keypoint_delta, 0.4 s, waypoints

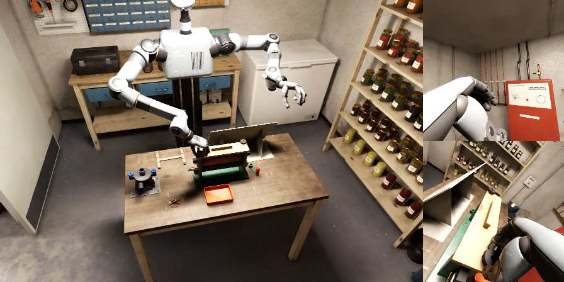R -53 1039 1071, -1 100 -1, 100 1 2, 26, tips 16 24 124, 25 66 124, 6 66 124, -13 41 58. L 395 737 1101, 5 58 -81, -72 58 37, 45, tips 17 -16 123, 26 -77 125, 6 -77 125, -13 -40 67. Base. Camera 1288, 1 66 75, 100 -1 0

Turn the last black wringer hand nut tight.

R503501501523501519480500480t504515497i500494498m500496499r500501499 L502501500496502502502497498t500500500m500500500r500500500 B500500500
